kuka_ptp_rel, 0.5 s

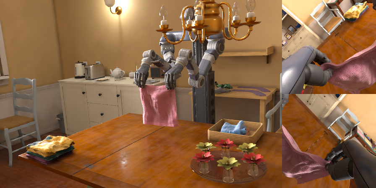R joints -39 58 38 75 -25 -75 -16, 657 -32 1052, 17 0 -98, 96 23 17, 0, tips 14 47 121, 22 59 126, 2 57 124, -13 52 122, -28 54 110. L joints -13 49 19 83 -5 -83 -16, 651 172 1052, 18 1 -98, -97 15 -17, 0, tips 15 -49 120, 21 -61 126, 5 -58 125, -12 -52 122, -28 -54 109. Torso joints 628. Base. Camera 2075 1108 1362, -76 -62 -19, -62 78 -7

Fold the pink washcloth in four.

; hold
